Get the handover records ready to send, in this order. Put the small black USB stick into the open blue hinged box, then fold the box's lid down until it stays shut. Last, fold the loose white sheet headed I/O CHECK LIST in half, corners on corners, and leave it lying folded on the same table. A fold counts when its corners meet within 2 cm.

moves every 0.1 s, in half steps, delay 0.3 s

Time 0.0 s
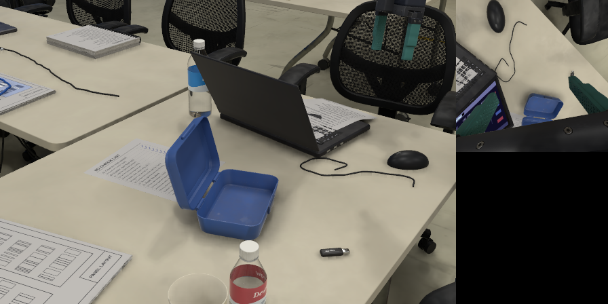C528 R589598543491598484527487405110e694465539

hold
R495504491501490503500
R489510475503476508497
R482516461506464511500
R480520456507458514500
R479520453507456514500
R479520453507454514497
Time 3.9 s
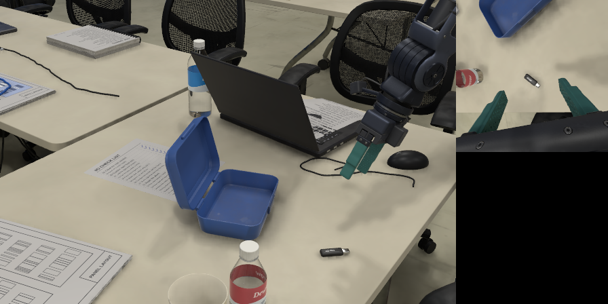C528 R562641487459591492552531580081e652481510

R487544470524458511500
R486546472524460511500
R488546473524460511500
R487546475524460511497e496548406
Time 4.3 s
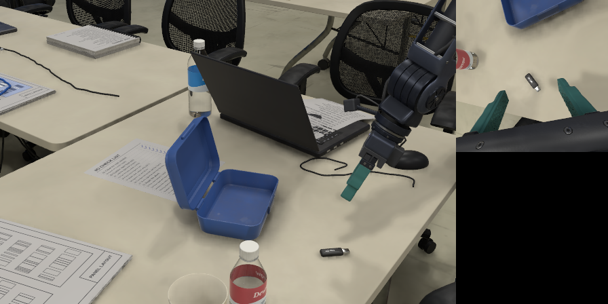C528 R560648482455589492529523593078e648486499

R487546475524460511500
R487546475524460511500
R491536481520468509500
R495522487
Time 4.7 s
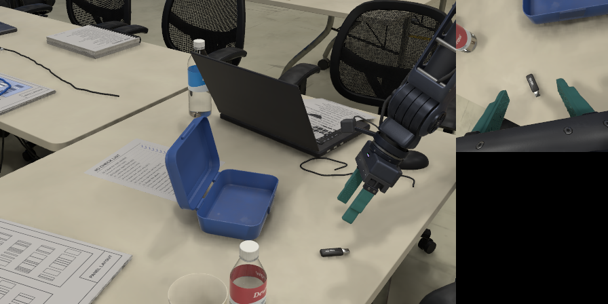C528 R558655478452587493506511599075e646493486

R498508495
hold
hold
R497506501500500500463
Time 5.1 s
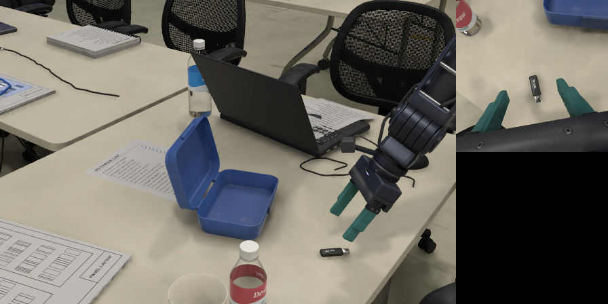C528 R556661475449586494488500599075e646500472

R487534501500498500500
R474566499500498500460
R472584498
R480580500500500500480
R491554500
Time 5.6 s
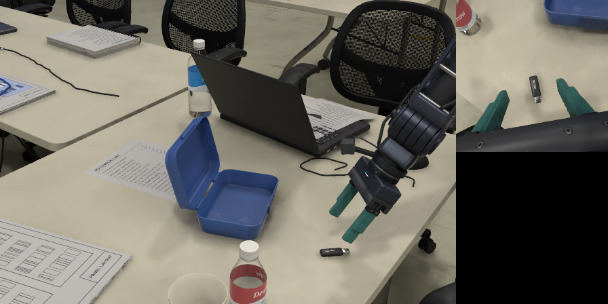C528 R556662475449586494488500599075e645502471

hold
hold
R500502500500500500466
hold
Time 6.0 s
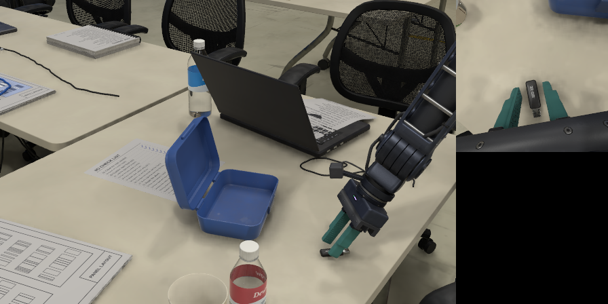C528 R552675475449586494488500599034e637513465

hold
hold
hold
hold
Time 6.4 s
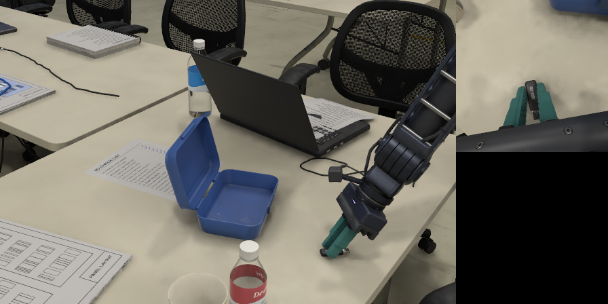C528 R552676475449586494488500599016e636514465

R486460511500508500500
R469422525500514500500
R444398545500522500500
R427404559499524497500
R412426572501524498500
R402444581500524500500
R396466585500524500500
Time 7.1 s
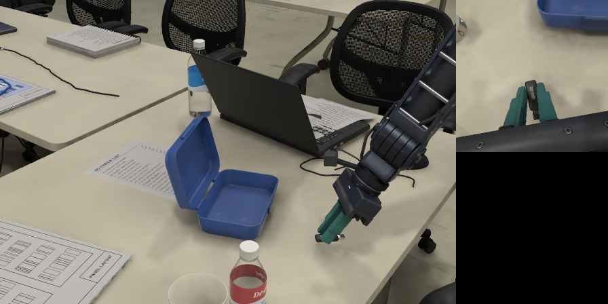C528 R548667478449586497494500600016e638507471

R392480587500524500500
R392494589500524500500
R392506587499524502500
R392518587501524503500
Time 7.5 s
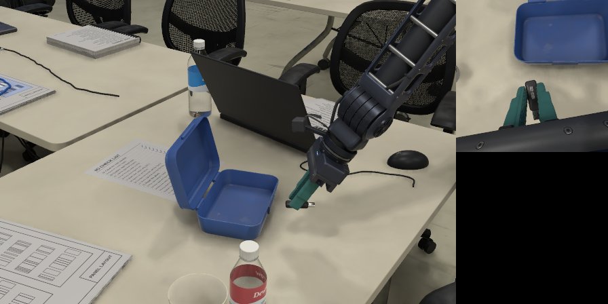C528 R533657490449586504508500600016e633502485

R399524582501522503500
R428520557501516503500
R462510531
hold
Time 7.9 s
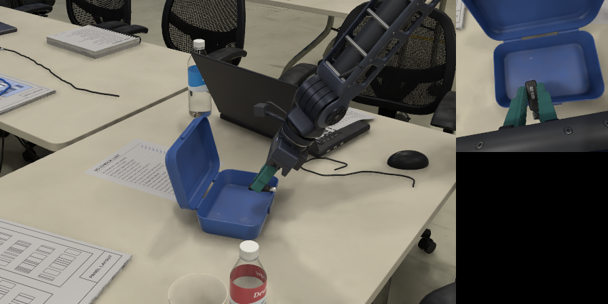C528 R515657505450586511522500598016e621507494

hold
hold
R504538502
R506572501
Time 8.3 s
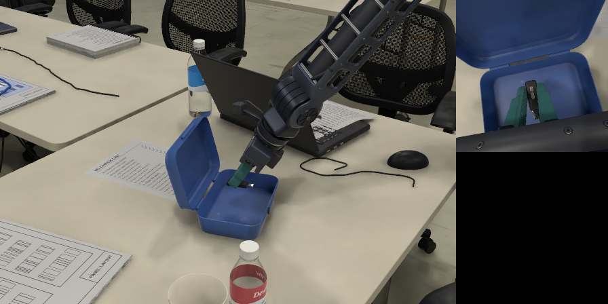C528 R506659512450586515528500596016e615513496

R506594501
R504582500500500500517
R502552501
hold
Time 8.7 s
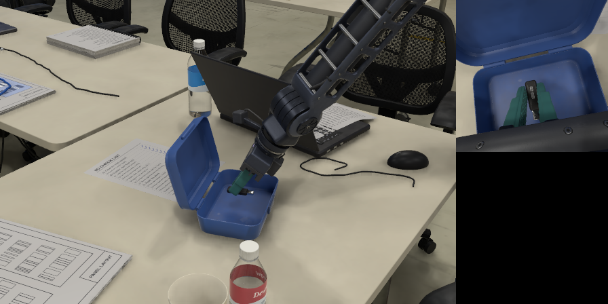C528 R506666512450586515528500596016e613516495

R500506500
hold
hold
hold
